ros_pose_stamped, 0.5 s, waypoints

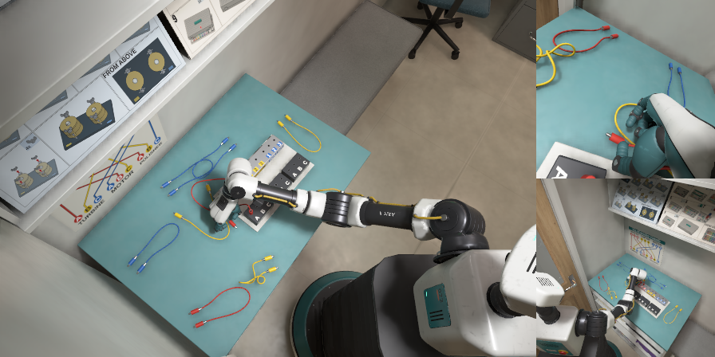R 561 -307 22, -17 5 -98, 72 69 -9, 13, tips 17 27 107, 17 67 108, 7 44 72, -10 40 65, -21 40 57. Base. Camera 497 86 1272, -5 -41 -91, -100 0 5
pose: {position: {x: 0.5607, y: -0.3074, z: 0.0217}, orientation: {x: -0.391, y: -0.916, z: 0.010, w: 0.088}}
gripper: {position: 0.0135}
thumb: {thumb_x: 0.0173, thumb_y: 0.0266, thumb_z: 0.1067}
index: {index_x: 0.0173, index_y: 0.0666, index_z: 0.1079}
middle: {middle_x: 0.0065, middle_y: 0.0436, middle_z: 0.0722}
ring: {ring_x: -0.0100, ring_y: 0.0404, ring_z: 0.0654}
little: {little_x: -0.0215, little_y: 0.0397, little_z: 0.0571}
base: {forward: 0.0000, left: 0.0000, turn_left: 0.000}

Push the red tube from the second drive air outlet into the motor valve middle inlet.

pose: {position: {x: 0.5627, y: -0.3074, z: 0.0097}, orientation: {x: -0.403, y: -0.907, z: 0.015, w: 0.120}}
gripper: {position: 0.0137}
thumb: {thumb_x: 0.0172, thumb_y: 0.0263, thumb_z: 0.1060}
index: {index_x: 0.0175, index_y: 0.0665, index_z: 0.1078}
middle: {middle_x: 0.0065, middle_y: 0.0439, middle_z: 0.0742}
ring: {ring_x: -0.0104, ring_y: 0.0404, ring_z: 0.0659}
little: {little_x: -0.0215, little_y: 0.0397, little_z: 0.0595}
base: {forward: 0.0000, left: 0.0001, turn_left: 0.000}
